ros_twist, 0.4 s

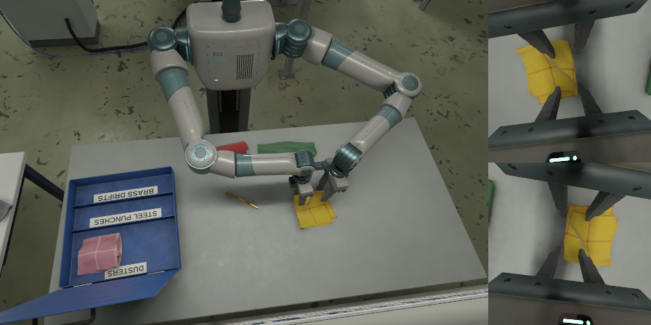R 566 225 908, 11 13 -99, 99 6 12, 46. L 562 319 909, 13 -12 -98, -99 -6 -12, 44. Base. Camera 953 -94 2045, -44 9 -89, 13 99 4

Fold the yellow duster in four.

right_twist: {linear: {x: 0.001, y: 0.000, z: -0.011}, angular: {x: 0.00, y: 0.00, z: 0.00}}
right_gripper: {position: 0.046}
left_twist: {linear: {x: 0.001, y: -0.001, z: -0.009}, angular: {x: 0.00, y: 0.00, z: 0.00}}
left_gripper: {position: 0.044}
cmd_vel: {linear: {x: 0.000, y: 0.000}, angular: {z: 0.000}}
